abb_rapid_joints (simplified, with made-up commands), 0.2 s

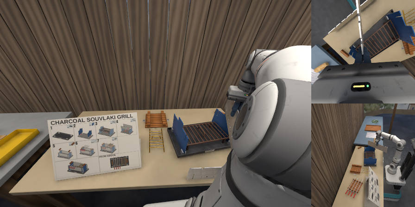R joints 41 -4 98 0 87 -10, 349 -246 306, -1 1 -100, 51 86 0, 3. Torso joints 394. Base. Camera 13 142 597, 84 -8 -54, -9 -100 0
MoveAbsJ [40.5,-4.0,97.8,0.1,86.8,-10.0], v10, fine, tool0;
g_MoveTo 2.9;
Set_torso [394.4];
Set_base [0.0,0.0,0.0];

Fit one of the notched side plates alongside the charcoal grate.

MoveAbsJ [39.0,-4.2,97.4,0.1,87.1,6.7], v50, fine, tool0;
g_MoveTo 0.0;
Set_base [0.2,0.0,0.0];
